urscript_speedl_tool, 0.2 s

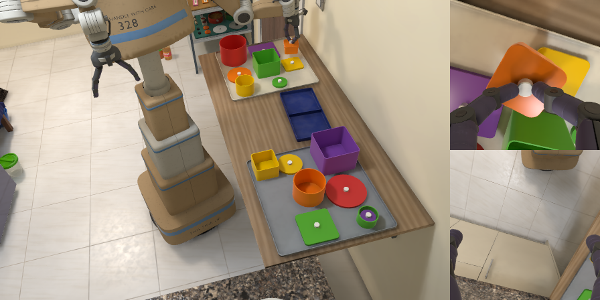R -434 779 1022, 0 100 0, 87 0 48, 126, tips 0 -74 146, 0 74 147. L 235 1085 1690, 0 100 0, 53 0 -85, 12, tips 0 15 145, 0 -14 145. Base. Camera 2095, -7 74 67, 100 9 0

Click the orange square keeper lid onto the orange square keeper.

speedl(in_tool([0.000, 0.000, 0.000, 0.00, 0.00, 0.00]), a=5) # right
rq_move(0) # right
set_thumb([0.000, 0.000, 0.000]) # right
set_index([0.000, 0.000, 0.000]) # right
speedl(in_tool([-0.092, 0.184, -0.008, 0.00, 0.00, 0.47]), a=5) # left
rq_move(255) # left
set_thumb([0.000, 0.000, 0.000]) # left
set_index([0.000, 0.000, 0.000]) # left
set_base([0.000, 0.000, 0.00])
